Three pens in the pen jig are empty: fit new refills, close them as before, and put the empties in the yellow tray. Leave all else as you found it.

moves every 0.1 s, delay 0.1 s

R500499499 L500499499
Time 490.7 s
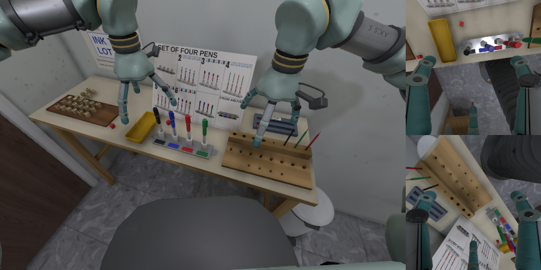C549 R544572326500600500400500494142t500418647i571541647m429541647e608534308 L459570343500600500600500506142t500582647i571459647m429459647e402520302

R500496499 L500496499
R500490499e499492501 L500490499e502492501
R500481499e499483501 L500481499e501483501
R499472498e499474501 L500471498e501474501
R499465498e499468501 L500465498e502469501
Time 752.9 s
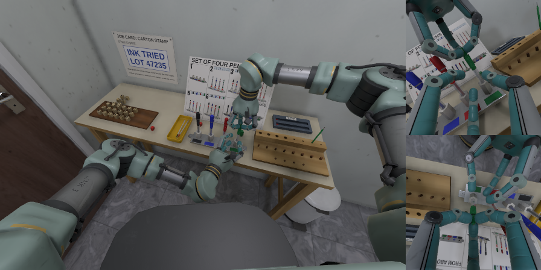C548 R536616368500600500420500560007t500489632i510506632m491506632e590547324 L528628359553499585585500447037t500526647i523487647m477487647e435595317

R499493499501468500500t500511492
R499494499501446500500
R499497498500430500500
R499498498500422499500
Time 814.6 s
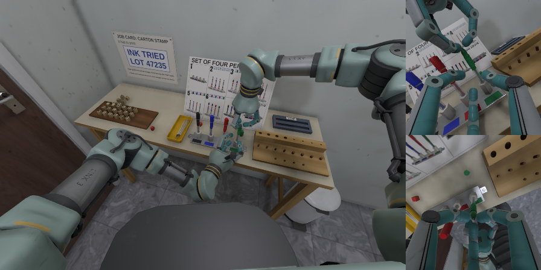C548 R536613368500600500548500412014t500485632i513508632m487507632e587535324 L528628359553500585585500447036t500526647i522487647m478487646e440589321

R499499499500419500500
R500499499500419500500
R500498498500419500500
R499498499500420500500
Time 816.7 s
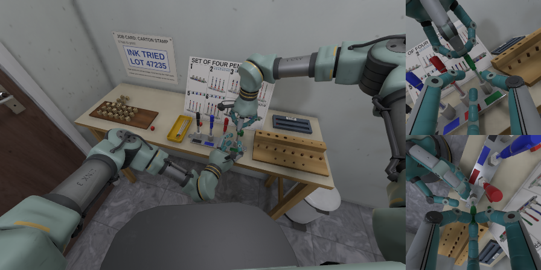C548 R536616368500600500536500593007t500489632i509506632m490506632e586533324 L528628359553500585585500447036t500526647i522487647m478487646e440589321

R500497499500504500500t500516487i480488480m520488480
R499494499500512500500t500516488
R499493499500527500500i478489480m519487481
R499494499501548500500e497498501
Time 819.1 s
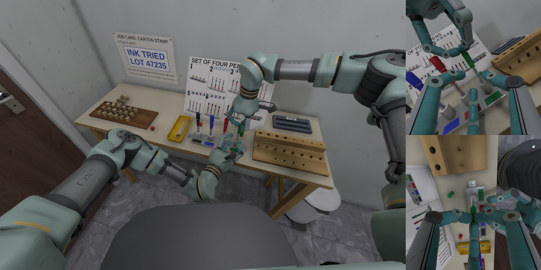C548 R536614368500600500414500449006t500489632i510505632m491507632e589540324 L528628359553500585585500447036t500526647i522487647m478487646e440589321

R499498498500539500500
R499498499500539500500
R499498499500539500500
R499498499500538500500
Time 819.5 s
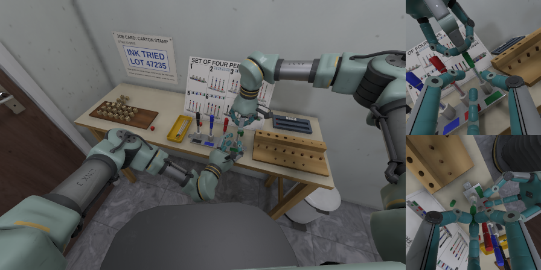C548 R536614368500600500401500488006t500489632i510505632m491507632e589541324 L528628359553500585585500447036t500526647i522487647m478487646e440589321

R499498499500534500500
R499498499500500500500m517484481
hold
hold
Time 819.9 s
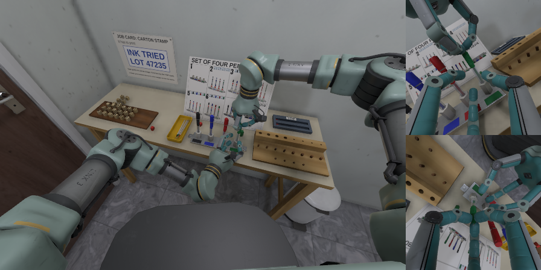C548 R536614368500600500400500503007t500489632i511505632m491507632e589541324 L528628359553500585585500447036t500526647i522487647m478487646e440589321

hold
hold
R499499498500498500500
R499499498500488500500
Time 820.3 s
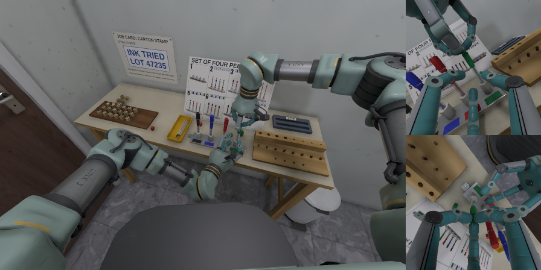C548 R536614368500600500400500498006t500489632i510505632m491506632e589541324 L528628359553500585585500447036t500526647i522487647m478487646e440589321

R499499498500477500500
R499502499500474500500
R499505499500478500500t500512491i483493486m515489486
Rt500504497i493498496m505495496
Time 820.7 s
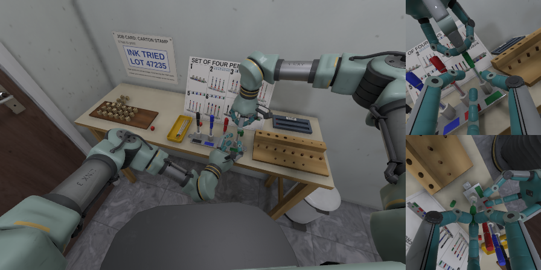C548 R536615368500600500403500475006t500489632i510505632m491506632e589541324 L528628359553500585585500447036t500526647i522487647m478487646e440589321

R499503499t500499500i501500500m499500500
Rt500498500i502501500m498501500
Rt500497500i503501500m498502500
Ri502501500
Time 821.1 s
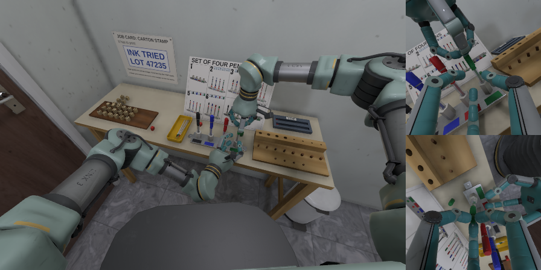C548 R536616368500600500405500470010t500487632i511506632m489507632e589541324 L528628359553500585585500447036t500526647i522487647m478487646e440589321

R499497498m499501500
R499486498i501501500m499500500
R501476501500499500500t500496500i504503500m496502500
R507478512501495500500m495502500
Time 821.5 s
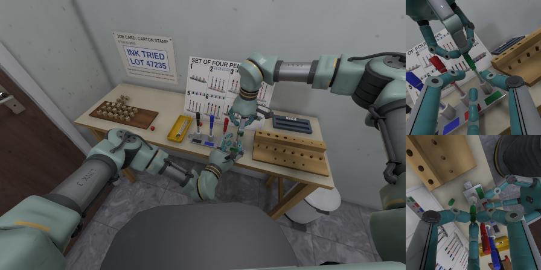C548 R536613368500600500405500470015t500485632i513507632m487508632e589540324 L528628359553500585585500447036t500526647i522487647m478487646e440589321

R514489525501491500500
R520510536500487500500
R522529542500485499500t500499500
R519547536500484499500
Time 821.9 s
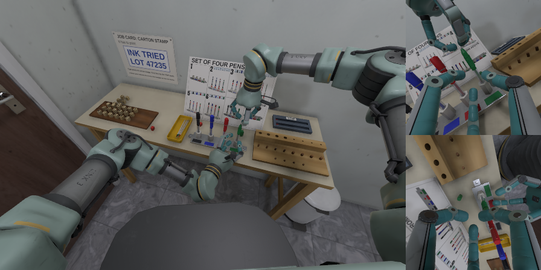C548 R541614378500600500409500459022t500481632i516509633m484510632e587541326 L528628360553500585585500447036t500526647i522487647m478487646e440589321

R514556527501485499500
R508554514501488500500
R504545506
R501528501
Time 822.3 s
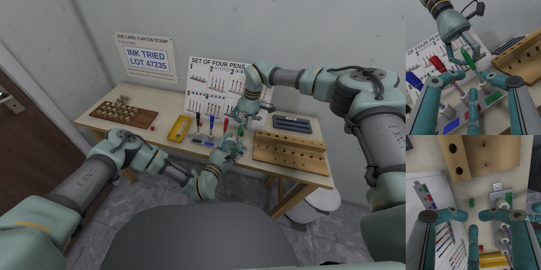C548 R545631385500600500415500447022t500481632i516509633m483510632e582552328 L528628359553500585585500447036t500526647i522487647m478487646e440589321

hold
hold
hold
R499499498
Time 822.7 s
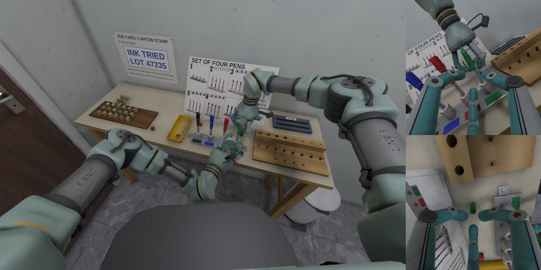C548 R545635385500600500416500446022t500481632i516509633m483510632e582554328 L528628359553500585585500447036t500526647i522487647m478487646e440589321

R499499498
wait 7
R499508499
R499518499
R499524499
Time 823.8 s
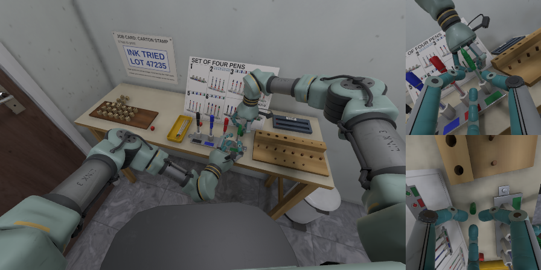C548 R545637385500600500416500446022t500481632i516509633m483510632e581556328 L528628359553500585585500447036t500526647i522487647m478487646e440589321

R500523499
R500515499
hold
R499502498
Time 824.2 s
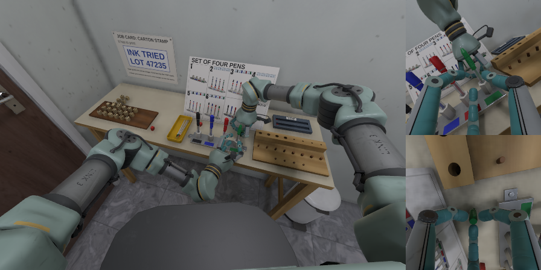C548 R545643385500600500416500446022t500481632i516509633m483510632e580560328 L528628359553500585585500447036t500526647i522487647m478487646e440589321

hold
hold
Rt500504500i496498500m503498500
Rt500505500m504498500
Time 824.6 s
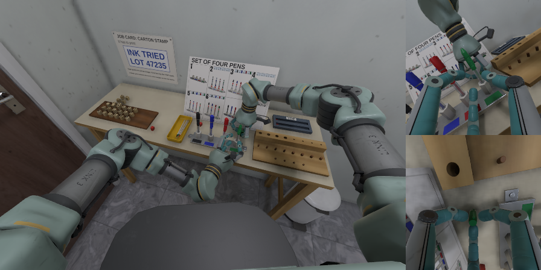C548 R545644385500600500416500446021t500482632i516509633m484509632e580560328 L528628359553500585585500447036t500526647i522487647m478487646e440589321

Ri496498500m504498500
Rt500504500i495497500m504498500
Rt500504500m504497500
Rt500501499i497498498m503498498
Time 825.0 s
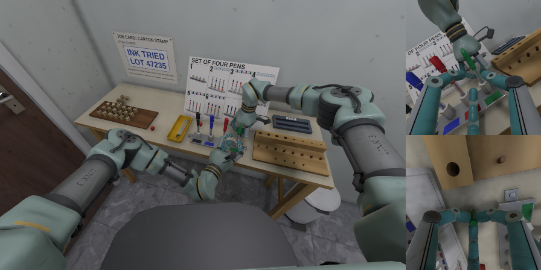C548 R545643385500600500416500446012t500487633i512507634m488507633e580560328 L528628359553500585585500447036t500526647i522487647m478487646e440589321

Rt500505495i491495492m509495493
Rt500510492i485491486m515491487
Rt500512492i484491486m516491487
hold
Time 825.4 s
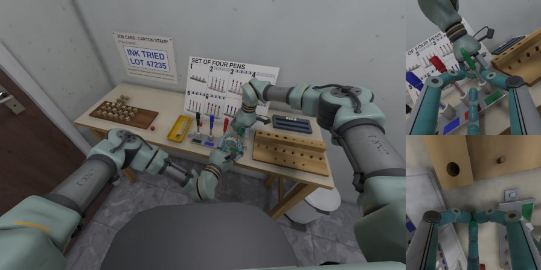C548 R545644385500600500416500446010t500487631i511506632m488506632e580560328 L528628359553500585585500447036t500526647i522487647m478487646e440589321

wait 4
R500498499
hold
hold
hold
R499482498
R499464498
R498443497500498500500
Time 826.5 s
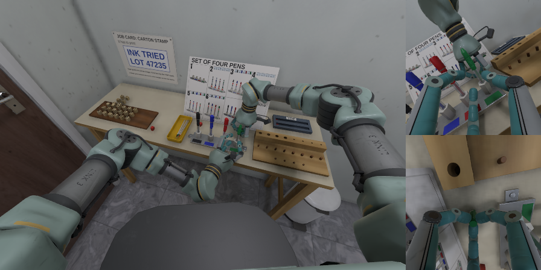C548 R545642385500600500416500446010t500487631i511506632m488507632e581558328 L528628359553500585585500447036t500526647i522487647m478487646e440589321

R498430495500496500500
R494424488499493500500
R489423480499491500500
R483429468499490499500
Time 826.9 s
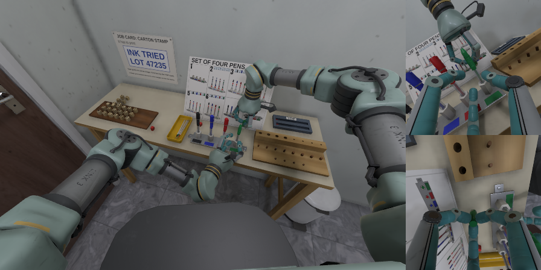C548 R544621384500600501418500442010t500487631i511506632m488507632e585544326 L528628359553500585585500447036t500526647i522487647m478487646e440589321

R478438459500490499500
R478460458500491499500
R482482464500493500500
R488502476499496500500
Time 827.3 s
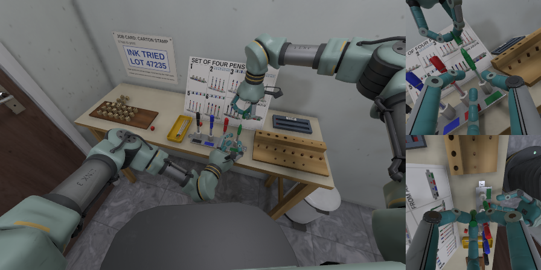C548 R538603373501600501425501434010t500487631i511506632m488507632e588533323 L528628359553500585585500447036t500526647i522487647m478487646e440589321

R493513487
R497517494
R498516497
R499511498
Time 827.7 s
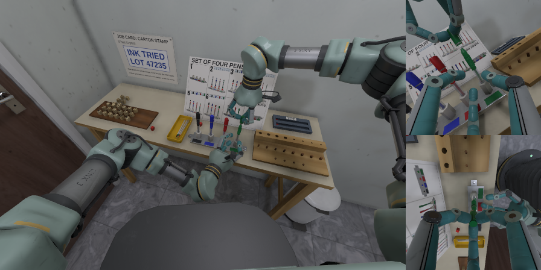C548 R536607368500600500426500432010t500487631i511506632m488507632e589536324 L528628360553500585585500447036t500526647i522487647m478487646e440589321

hold
hold
hold
Rt500511492i485490487
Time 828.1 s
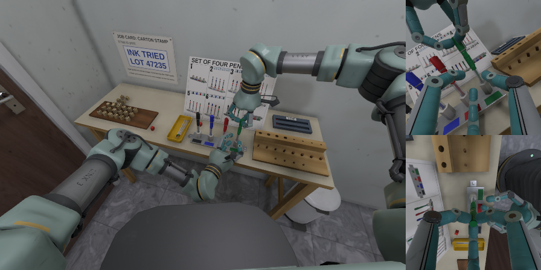C548 R536609368500600500427500432010t500487631i511506632m488507632e589537324 L528628359553500585585500447036t500526647i522487647m478487646e440589321

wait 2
R499501498
R499504498
R499506499
R499507499
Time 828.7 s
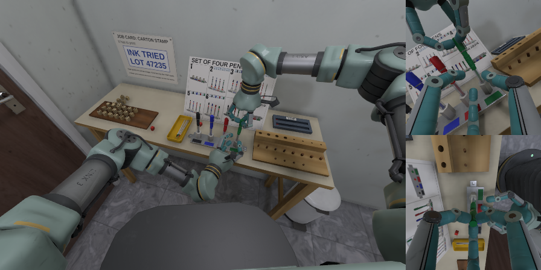C548 R536610368500600500427500432010t500487631i511506632m489507632e589537324 L528628359553500585585500447036t500526647i522487647m478487646e440589321

R499507499
R499507499
hold
hold
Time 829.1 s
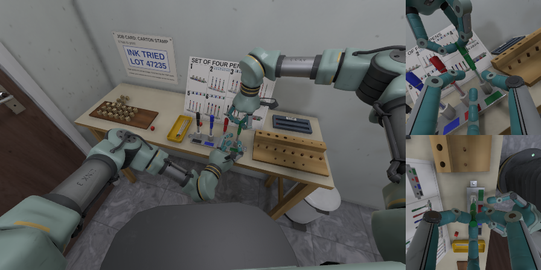C548 R536612368500600500426500432010t500487631i511506632m488507631e589538324 L528628359553500585585500447036t500526647i522487647m478487646e440589321

R500501498
R500497498
hold
R499497498
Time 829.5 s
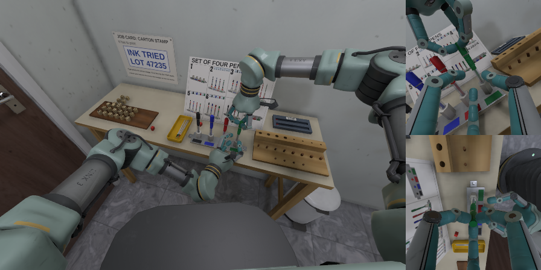C548 R536612369500600500426500432010t500487631i511506632m489507631e589538324 L528628360553500585585500447036t500526647i522487647m478487646e440589321

hold
hold
R499497499
hold
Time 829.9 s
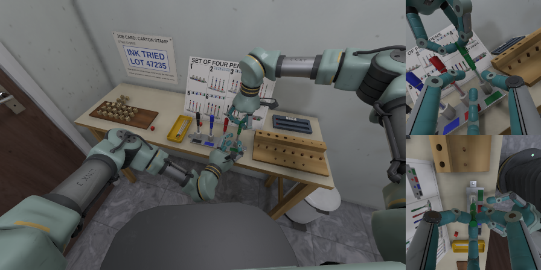C548 R536612368500600500426500432010t500487631i511506632m489507631e589538324 L528628359553500585585500447036t500526647i522487647m478487646e440589321

Rt500508494i489492491m512493491
Rt500503498i496497497m505498497
Rt500499500i501500500m499500500
Rt500498500i502501500m498501500
Rt500497500i502502500m497502500
